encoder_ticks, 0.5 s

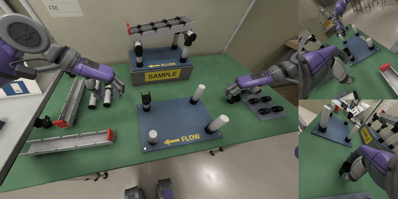R joints 71 93 -58 82 133 -69 -88, 387 -484 901, 0 0 -100, 42 91 0, 31, tips 15 23 124, 23 69 125, 6 69 125, -10 40 60. L joints 113 52 -79 113 112 -66 -32, 426 79 999, -5 -2 -100, 0 100 -2, 55, tips 15 -12 124, 24 -82 126, 7 -81 126, -10 -40 66. Torso joints 404. Base. Head -11 52. Camera 169 -15 1277, 60 -12 -79, -20 -98 0
2853,3105,1386,2984,3561,1260,1047,31,15,23,124,23,69,125,6,69,125,-10,40,60,3332,2641,1153,3332,3317,1296,1682,55,15,-12,124,24,-82,126,7,-81,126,-10,-40,66,404,0,0,2048,1918,2643

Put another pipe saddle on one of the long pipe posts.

2914,3100,1486,3101,3496,1167,1186,16,17,40,120,22,60,123,6,60,122,-10,41,57,3304,2777,1156,3267,3408,1214,1518,55,15,-12,124,24,-82,126,7,-82,126,-10,-40,66,405,0,0,2048,1917,2643
